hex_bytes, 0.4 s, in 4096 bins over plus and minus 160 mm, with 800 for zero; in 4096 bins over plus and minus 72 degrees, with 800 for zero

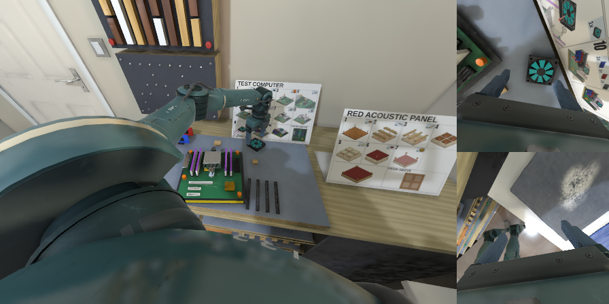R 503 332 -126, 0 100 0, 69 0 -72, 110. L 131 471 580, -1 100 0, 77 1 64, 90. Base. Head 46 44. Camera 548, 0 70 71, 100 0 0

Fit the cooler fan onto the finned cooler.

8008008008008008000008408A18A08018057AA2EA800800800800800
